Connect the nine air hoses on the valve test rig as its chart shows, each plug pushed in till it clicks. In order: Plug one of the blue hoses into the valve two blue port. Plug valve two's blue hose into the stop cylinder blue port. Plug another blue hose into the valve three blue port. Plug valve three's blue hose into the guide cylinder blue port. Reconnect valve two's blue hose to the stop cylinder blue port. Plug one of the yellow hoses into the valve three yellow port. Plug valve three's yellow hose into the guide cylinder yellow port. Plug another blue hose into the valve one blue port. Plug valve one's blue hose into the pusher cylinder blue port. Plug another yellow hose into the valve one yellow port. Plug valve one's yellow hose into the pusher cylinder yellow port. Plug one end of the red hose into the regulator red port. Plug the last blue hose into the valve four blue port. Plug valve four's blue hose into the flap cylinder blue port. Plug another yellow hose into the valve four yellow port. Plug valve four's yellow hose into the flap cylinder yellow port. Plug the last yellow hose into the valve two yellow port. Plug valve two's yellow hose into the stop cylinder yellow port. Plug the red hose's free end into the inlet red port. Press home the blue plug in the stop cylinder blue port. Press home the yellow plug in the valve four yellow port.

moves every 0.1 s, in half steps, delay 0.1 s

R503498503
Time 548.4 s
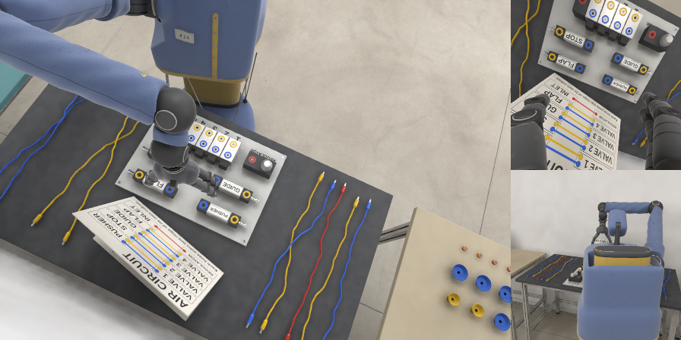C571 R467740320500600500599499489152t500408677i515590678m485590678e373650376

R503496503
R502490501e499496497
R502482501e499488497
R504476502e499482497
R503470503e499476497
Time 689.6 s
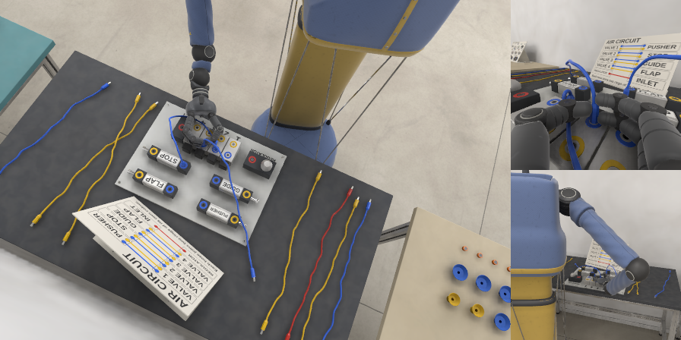C571 R478794375508510401400499492004t500483658i515507661m485513659e466707541

R501498498
hold
hold
Rt500516491i500485491
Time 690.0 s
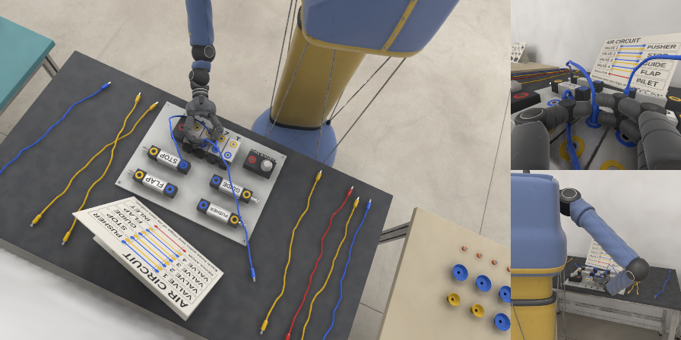C571 R478794375508509401400500492004t500483658i515507661m485513659e467707541

Rt500509494i500494494m500493496
Rt500500499i500506498m500502499
Rt500495501i500512500m500507501
Rt500495501i500512499m500507501
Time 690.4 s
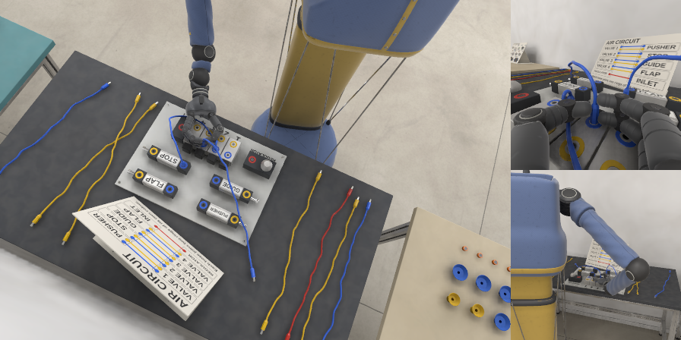C571 R478794375508509401400500492010t500482658i515514660m485515659e467708541

Rt500496501i500509500m500507501
Rt500497501i500503500
Rm500501500
R503500499t500498501i500499500
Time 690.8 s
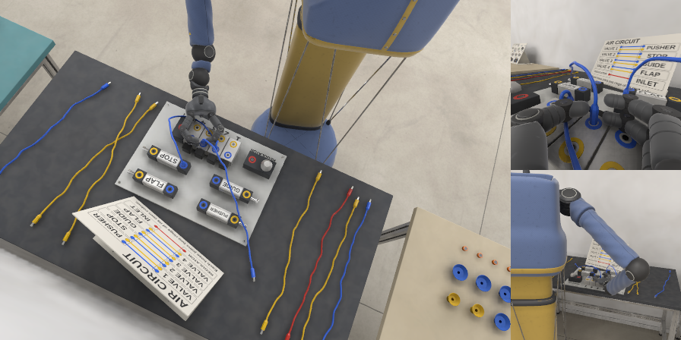C571 R478794375508509401400500492021t500478658i515521660m485521660e467708541

R503494499m500499500
R503490499m500499500
hold
hold
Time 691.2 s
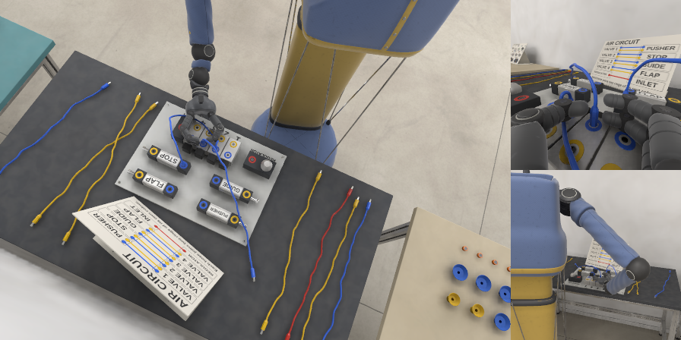C571 R478793375508509401400500492021t500477659i515521660m485521660e466707542

Rt500502500i500498500m500498500
Rt500505500i500495500m500495500
Rt500505500
Rt500504500i500495500m500495500
Rt500504500i500495500m500495500
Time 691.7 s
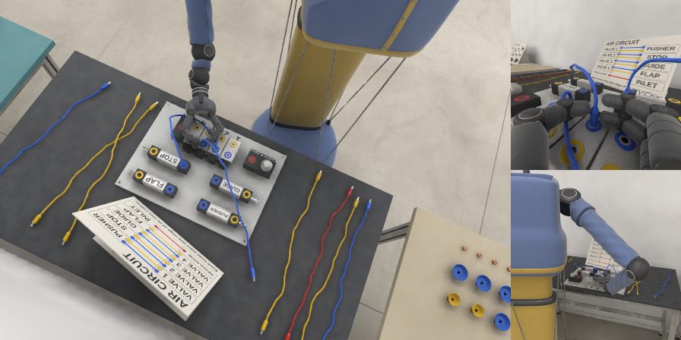C571 R478793375508509401400500492012t500481659i515516660m485516660e466707542

Rt500499500i500495500m500495500
Ri500495500m500501500
R502498496i500495500
Ri500495500
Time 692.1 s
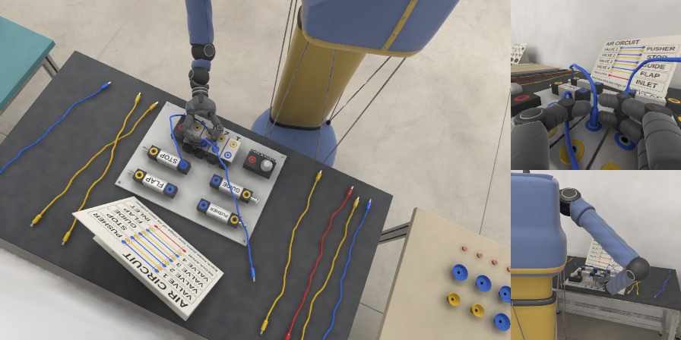C571 R478793375508509401400500492010t500481659i515511660m485515660e466706542

Ri500495500
Ri500495500
Ri500494500
Rt500507497i500496497m500495498
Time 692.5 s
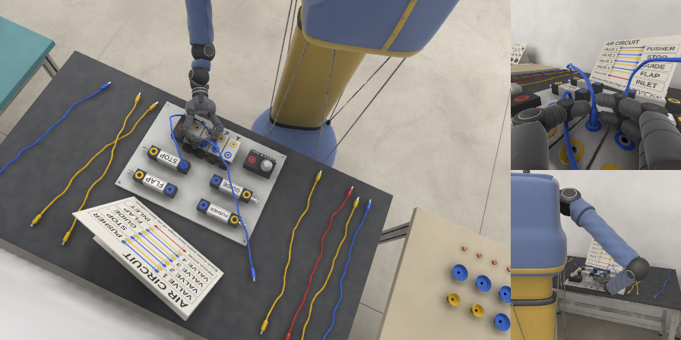C571 R478793375508509401400500492009t500480659i515507661m485516660e466706542

Rt500514493i500491494m500490495
Rt500520488i500487490m500485492
Ri500486491
Rt500517490
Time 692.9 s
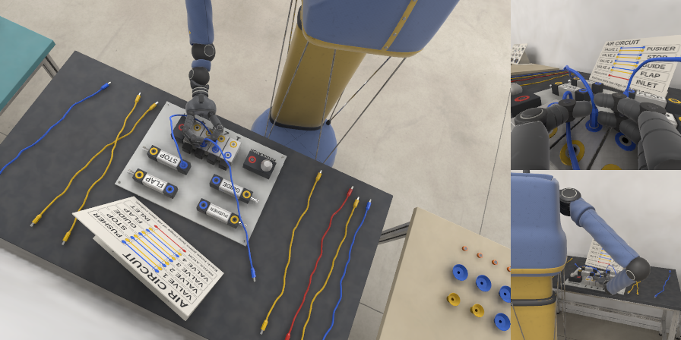C571 R478793375508509401400500492003t500484658i515505659m485513659e466707542

Rt500517490
hold
hold
hold
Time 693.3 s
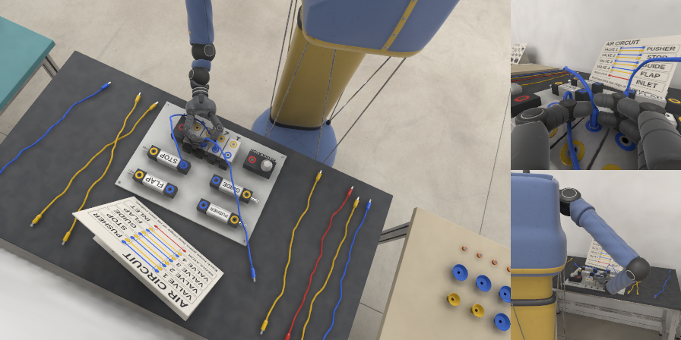C571 R478793375508509401400500492002t500484658i515505659m485513659e466707542

R501504498
R501508498
R501512498m500486493
R501516498
R501518498
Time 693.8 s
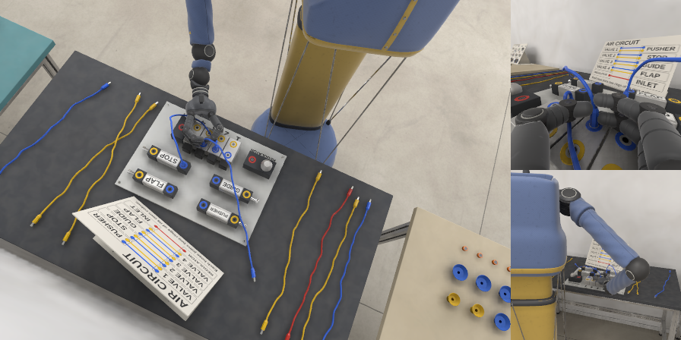C571 R478793375508508401400500492002t500484658i515505659m485513659e467707541

R501518498
R501518498
hold
R501512498e500506496
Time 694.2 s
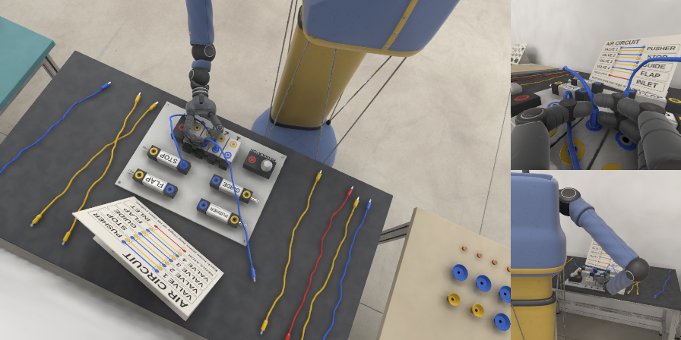C571 R478793375508509401400500492002t500484658i515505659m485513659e466707541

R501506498e499504497
R501502498e501502498
R501498498e502502501
R501496498e503502499
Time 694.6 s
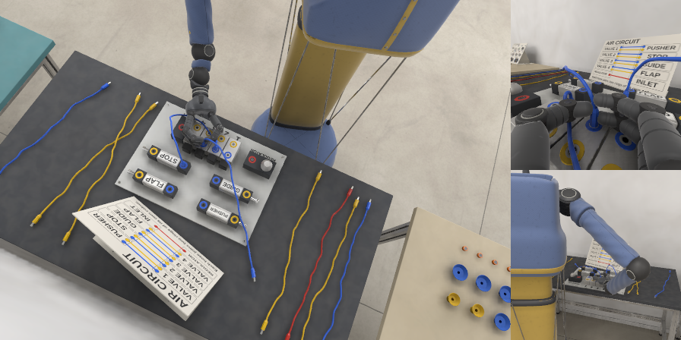C571 R478793375508509401400500492002t500484658i515505659m485513659e466706541

Re503504499
hold
hold
R502502496
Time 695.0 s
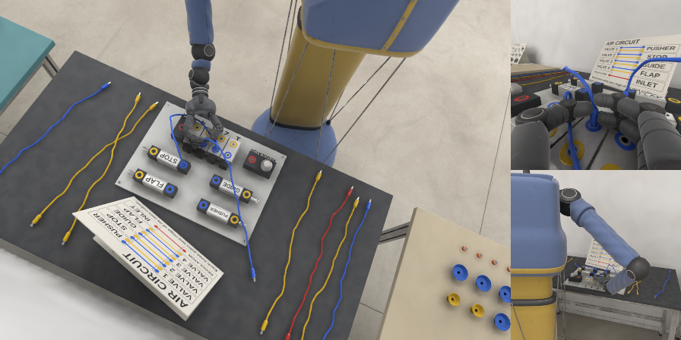C571 R478793375508509401400500492002t500484658i515505659m485513659e466706541

R502506496
hold
Rm500487493
Rt500511493i500494495m500492495
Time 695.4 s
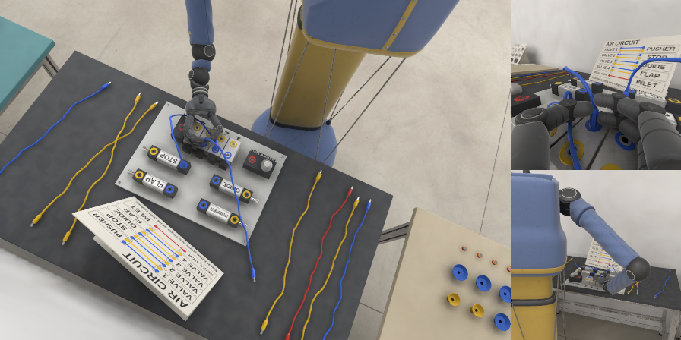C571 R478793375508509401400500492002t500484658i515505659m485513659e466707541

R501504498t500500498i500507499m500502499
Rt500493502i500516501m500509501
Rt500491502i500516501m500510501
Rt500492502i500513501
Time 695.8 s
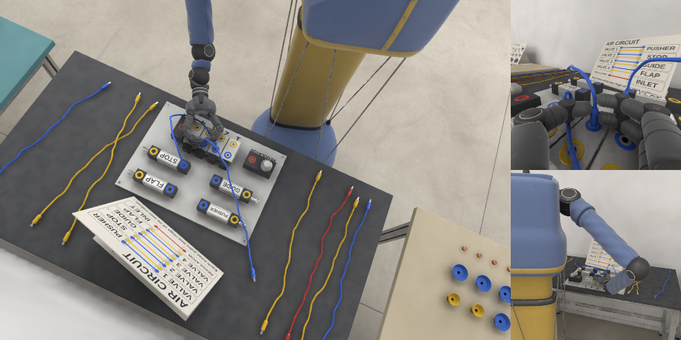C571 R478793375508509401400500492014t500480658i515516659m485518659e466707541

Rt500494500i500505500
Ri500501500m500501500
R504498500t500497500
R503494508
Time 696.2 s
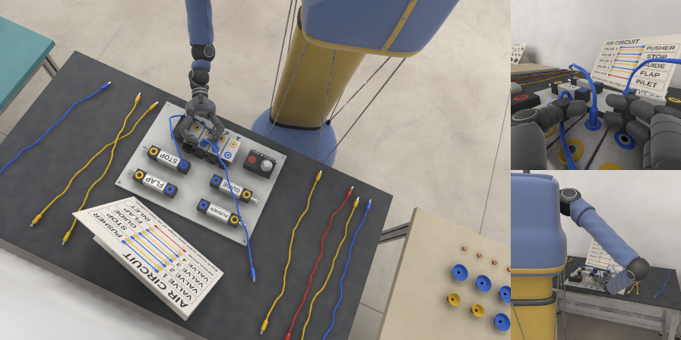C571 R478793375508509401400500492027t500474658i515524660m485523660e466707541

R500488520
R499480539
R499474554e499452532
R496466570t500501500e501438539
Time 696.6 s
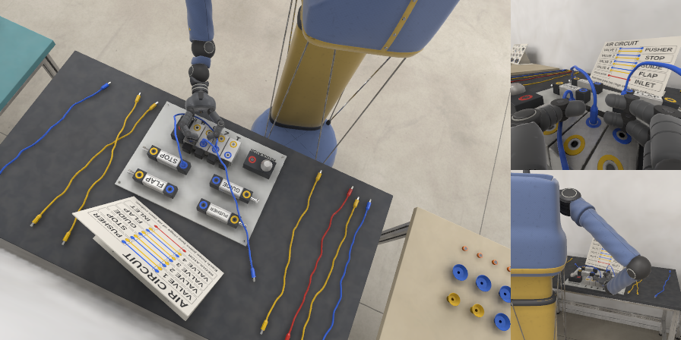C571 R477790381508509401400500492028t500473659i515523660m485523660e466700546

R497460575498502499500t500498500i500505500m500505500e506436544
R500466552496508498500t500495500i500507500m500507500e528466542
R506478526494516498500e552504537
R505484513493526497500t500497500
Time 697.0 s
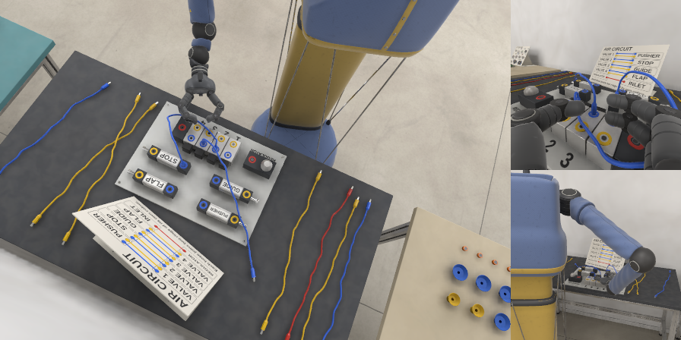C571 R477784394504508400400501496036t500470659i515528660m485528660e471691555

R505490515491534496500
R501492518490538493500m500501500
R498496521492540492500
R494496519495540491500
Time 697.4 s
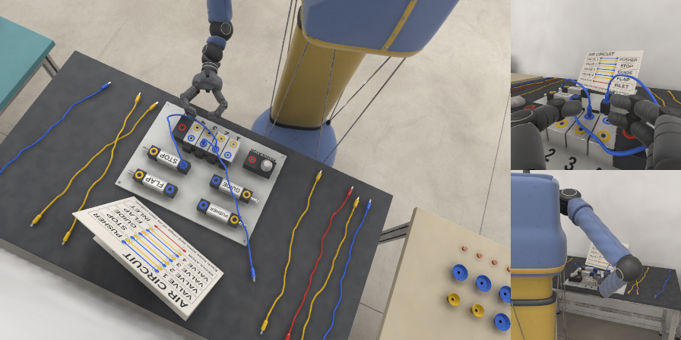C571 R476781398481503402402505519040t500468659i515530660m485530660e494701563

R493496521498540490500
R493494523499540491500e607534515
R490494524502540490500e603532509
R489494526504540491500
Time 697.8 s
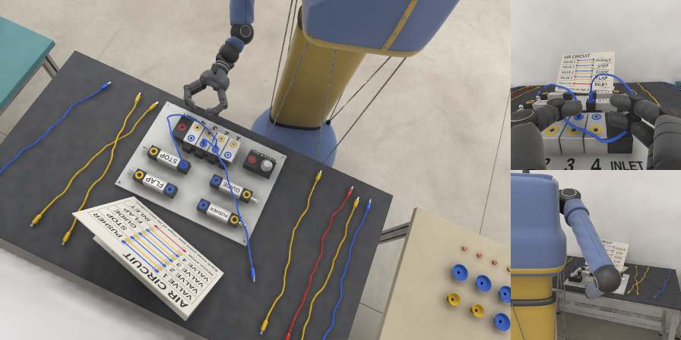C571 R474781403454504411412511546040t500468659i515530660m485531660e517709566

R489492530506540492500
R487488536507540494500
R484484539507538499500
R484482539506534500500
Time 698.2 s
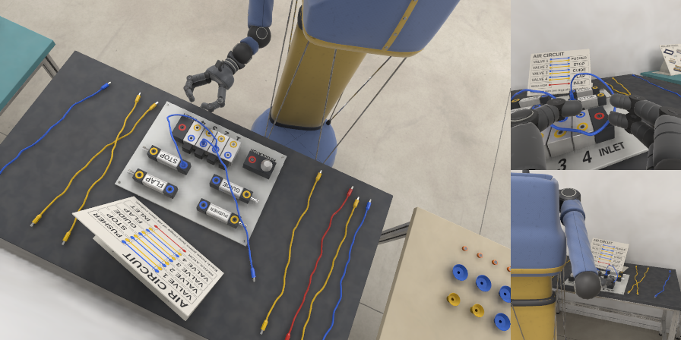C571 R470779411432510427429514569040t500468659i515530660m485531660e539714566

R486480538506530502500
R489476532505522504500
R493478527503514503500e526498500
R496486514501506503500
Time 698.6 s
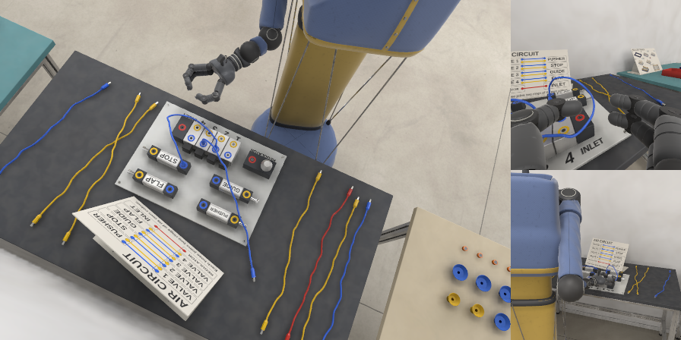C571 R467775419420511441442510581040t500468659i515530660m485531660e550715566

hold
R501498498
hold
hold
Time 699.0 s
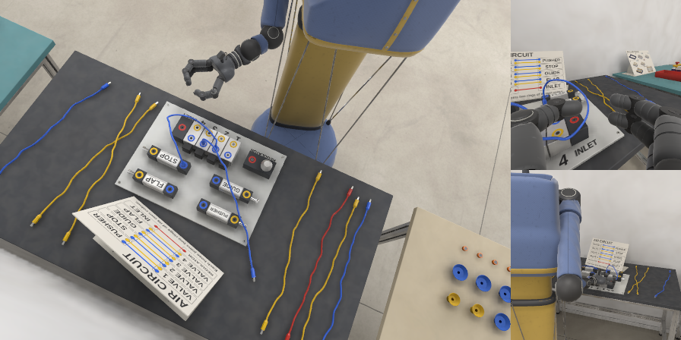C571 R467774420419511443443509582040t500468659i515530660m485531660e550715566

hold
R502498494
R501498492
hold
hold
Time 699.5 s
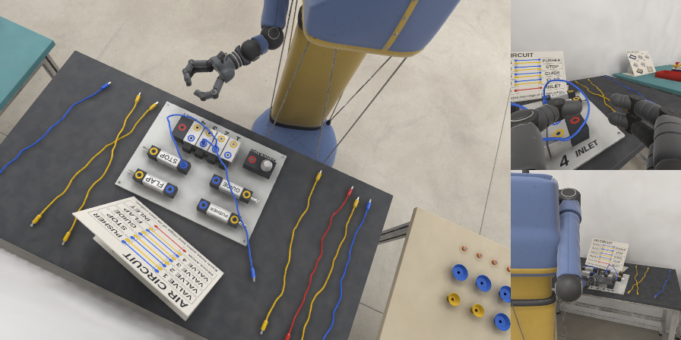C571 R467774420419511443443509582040t500468659i515530660m485531660e550716565

hold
hold
B500504499
B501510495
B502518491
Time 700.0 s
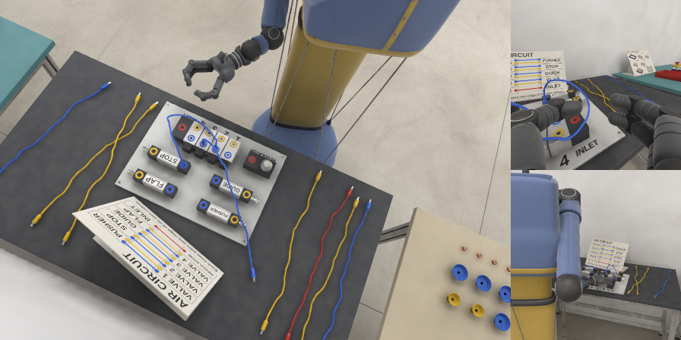C571 R468774420419511443444509582040t500468659i515530660m485531660e553716565

B503526488
B503533484
R503498497 B504539481
B504546478
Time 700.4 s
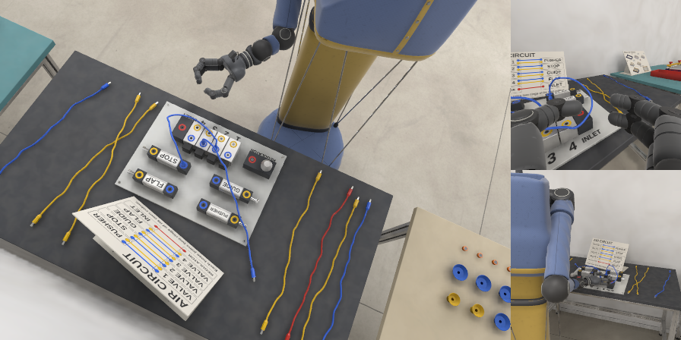C571 R479774424416511447447509585040t500468659i515530660m485531660e570715565

B505552475
B506557472
B507562470
B507566468
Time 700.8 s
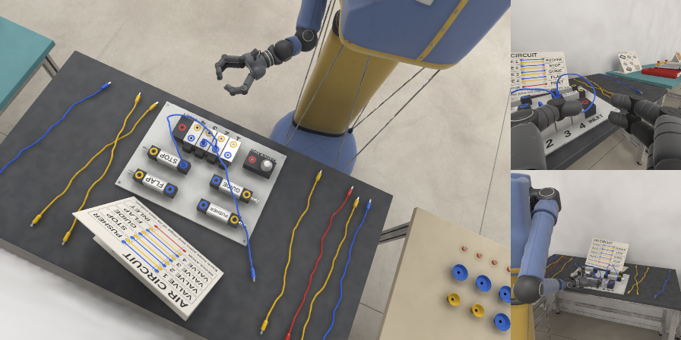C571 R499774429412511453454509588040t500468659i515530660m485531660e601716563

B508570466
B508572465
B508574464
B508575464
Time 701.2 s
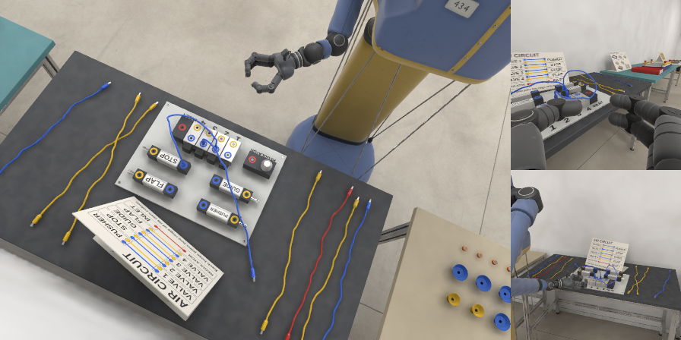C571 R526774433408511462463509593040t500468659i515530660m485531660e640716556

B509576463
B509574464
B508573464
B508572465
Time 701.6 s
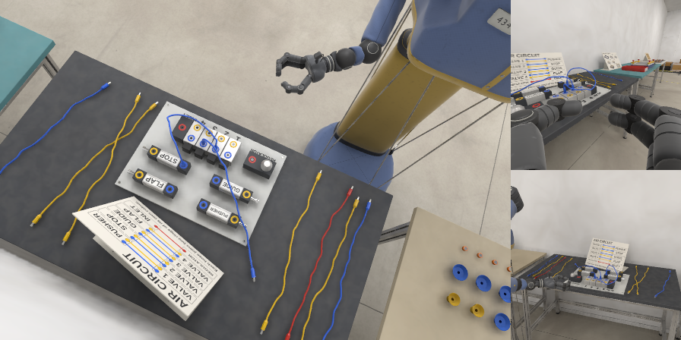C571 R554774434405511472473509596040t500468659i515530660m485531660e681716545

B507568467
B507566468
B507562470
B506556473
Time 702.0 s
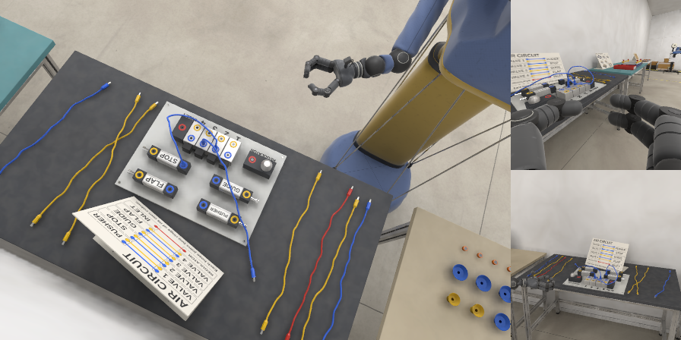C571 R579774433402511481482509598040t500468659i515530660m485531660e715716531

B505552475
B504545479
B504538482
B503532485
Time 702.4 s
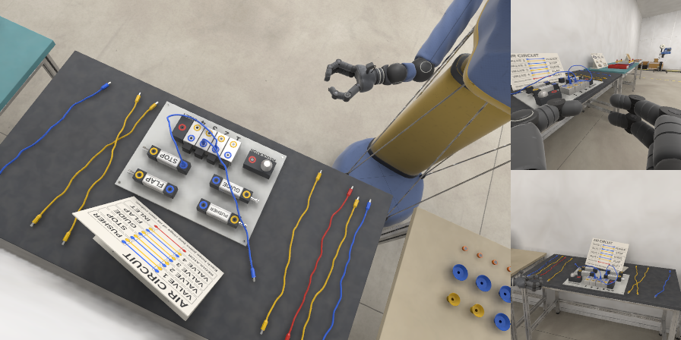C571 R596774431401511488489509599040t500468659i515530660m485531660e738716520

B503525488
B502517492
B501510495
hold
